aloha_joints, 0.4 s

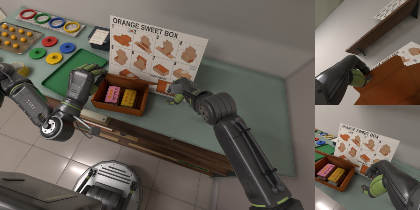R joints 125 74 -116 114 99 -47 41, 473 -245 1049, -1 46 -89, 99 11 4, 30, tips 15 24 124, 21 69 125, 4 69 125, -12 70 122, -28 72 109. L joints 79 21 -92 135 -23 -108 84, 458 2 1094, 89 -7 -45, -45 3 -89, 0, tips 16 -40 124, 20 -54 126, 4 -52 126, -13 -51 122, -27 -53 110. Torso joints 381. Base. Camera 184 -249 1510, 46 7 -89, 28 -96 6
[1.376, 0.365, -1.613, 2.348, -0.410, -1.887, 1.466, 0.00, 0.016, -0.040, 0.124, 0.020, -0.054, 0.126, 0.004, -0.052, 0.126, -0.013, -0.051, 0.122, -0.027, -0.053, 0.110, 2.180, 1.297, -2.025, 1.990, 1.733, -0.817, 0.717, 0.32, 0.015, 0.024, 0.124, 0.021, 0.069, 0.125, 0.004, 0.069, 0.125, -0.012, 0.070, 0.122, -0.028, 0.072, 0.109, 0.381, 0.000, 0.000, 0.000]

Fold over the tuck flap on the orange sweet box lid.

[1.402, 0.397, -1.444, 2.327, -0.138, -1.817, 1.414, 0.00, 0.018, -0.059, 0.116, 0.020, -0.042, 0.122, 0.004, -0.049, 0.124, -0.012, -0.045, 0.119, -0.026, -0.050, 0.109, 2.138, 1.247, -2.026, 1.941, 1.874, -0.808, 0.336, 0.32, 0.015, 0.023, 0.124, 0.021, 0.070, 0.125, 0.004, 0.070, 0.125, -0.012, 0.071, 0.122, -0.028, 0.072, 0.109, 0.382, 0.000, 0.000, 0.000]
